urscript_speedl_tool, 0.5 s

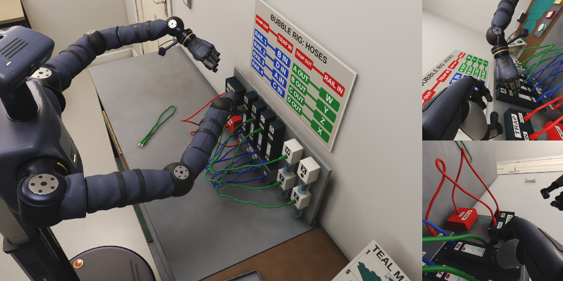R 104 920 1071, 65 69 32, -44 0 90, 0, tips 16 40 124, 17 56 125, 7 45 63, -10 43 56, -22 41 51. L 13 807 1177, 60 80 -3, -40 34 85, 11, tips 17 -29 106, 18 -66 108, 7 -43 74, -10 -41 66, -21 -39 59. Base. Camera 1157, 0 71 71, 100 0 0

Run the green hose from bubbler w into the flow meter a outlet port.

speedl(in_tool([-0.005, -0.003, 0.005, 0.00, 0.00, 0.00]), a=5) # right
rq_move(254) # right
set_thumb([0.000, 0.000, 0.000]) # right
set_index([0.000, 0.000, 0.000]) # right
set_middle([0.000, 0.000, 0.000]) # right
set_ring([0.000, 0.000, 0.000]) # right
set_little([0.000, 0.000, 0.000]) # right
speedl(in_tool([0.000, 0.000, 0.000, 0.00, 0.00, 0.00]), a=5) # left
rq_move(226) # left
set_thumb([0.000, 0.000, 0.000]) # left
set_index([0.000, 0.000, 0.000]) # left
set_middle([0.000, 0.000, 0.000]) # left
set_ring([0.000, 0.000, 0.000]) # left
set_little([0.000, 0.000, 0.000]) # left
set_base([0.000, 0.000, 0.000])
